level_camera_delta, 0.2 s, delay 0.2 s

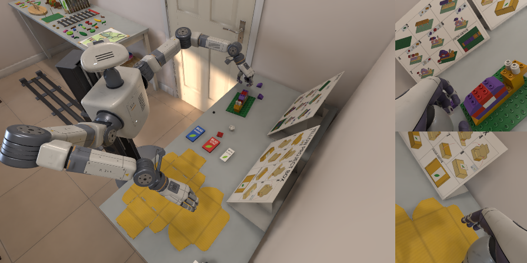R -81 799 311, 0 100 0, 97 0 -23, 96, tips 15 -12 123, 21 106 124, 4 106 125, -13 107 122, -28 104 102. L 270 830 1031, -1 100 -5, -78 2 62, 17, tips 17 -24 106, 17 -70 107, 7 -43 74, -10 -40 65, -21 -39 59. Base. Camera 930, -2 78 63, 100 2 0

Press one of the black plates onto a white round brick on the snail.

R500500500 L530517571498443502500t501501500i500500500m500499501r500500501l500500500 B500500500
